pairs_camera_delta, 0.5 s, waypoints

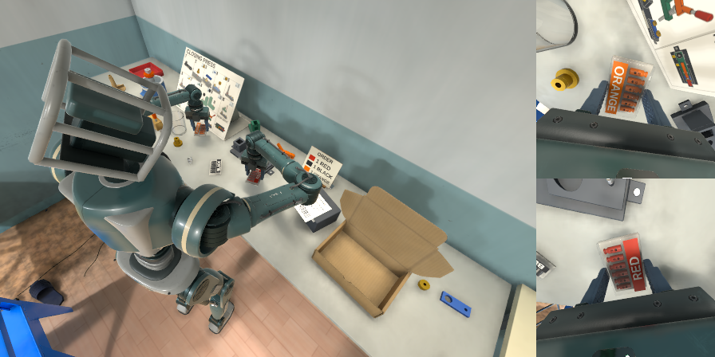R -58 -17 1100, -4 63 77, 94 28 -17, 58. L -355 -265 1289, -5 63 78, 100 3 4, 58. Base. Camera 931, 4 -63 -78

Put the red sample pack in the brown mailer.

R: position x=+141 y=+58 z=-92 rotation rx=-0.2 ry=+2.6 rz=+2.5 grip=-3 | L: position x=-56 y=-30 z=-101 rotation rx=-0.8 ry=+15.6 rz=+18.8 grip=-3 | base forward=+0 left=+0 turn_left=+0.0
